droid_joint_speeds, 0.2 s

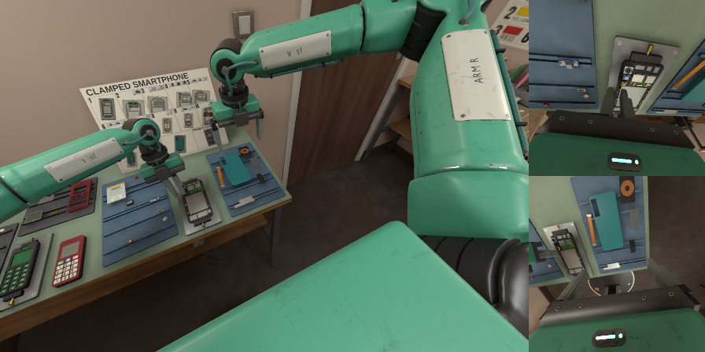R joints 120 36 -118 105 -69 77 -119, 566 -173 197, 0 -1 -100, -1 -100 1, 110. L joints 84 21 -93 81 -76 88 -123, 589 44 48, -31 -10 -94, 0 -99 11, 12. Torso joints 587. Base. Camera 128 -37 556, 59 -29 -75, -44 -90 0

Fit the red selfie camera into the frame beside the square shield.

[0.00, 0.00, 0.00, 0.00, 0.00, 0.00, 0.00, 0.00, 0.14, 0.65, -0.07, 0.98, -0.37, -0.17, 0.42, 0.86, 0.000, 0.000, 0.000, 0.00]
